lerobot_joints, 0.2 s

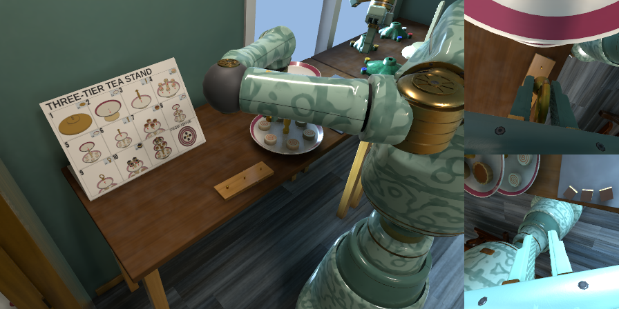R joints 104 84 -93 127 144 -96 62, 328 -287 294, -8 41 -91, 15 -89 -42, 18. L joints 94 28 -97 107 118 -100 18, 424 86 200, -1 0 -100, -100 4 1, 21. Torso joints 375. Base. Camera 4 751 752, 48 -57 -67, -76 -65 0
{"right_j1.pos": 103.7, "right_j2.pos": 84.1, "right_j3.pos": -93.2, "right_j4.pos": 127.2, "right_j5.pos": 144.0, "right_j6.pos": -96.0, "right_j7.pos": 61.6, "right_grip.pos": 17, "left_j1.pos": 94.3, "left_j2.pos": 27.6, "left_j3.pos": -97.4, "left_j4.pos": 106.5, "left_j5.pos": 117.9, "left_j6.pos": -99.8, "left_j7.pos": 17.6, "left_grip.pos": 19, "t1.pos": 375.3, "forward.pos": 0.0, "left.pos": 0.0, "turn_left.pos": 0.0}

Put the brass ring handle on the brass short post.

{"right_j1.pos": 103.8, "right_j2.pos": 84.1, "right_j3.pos": -93.2, "right_j4.pos": 127.2, "right_j5.pos": 144.0, "right_j6.pos": -96.0, "right_j7.pos": 61.6, "right_grip.pos": 17, "left_j1.pos": 101.6, "left_j2.pos": 25.3, "left_j3.pos": -96.6, "left_j4.pos": 105.1, "left_j5.pos": 126.7, "left_j6.pos": -102.4, "left_j7.pos": 22.9, "left_grip.pos": 0, "t1.pos": 375.3, "forward.pos": 0.0, "left.pos": 0.0, "turn_left.pos": 0.0}
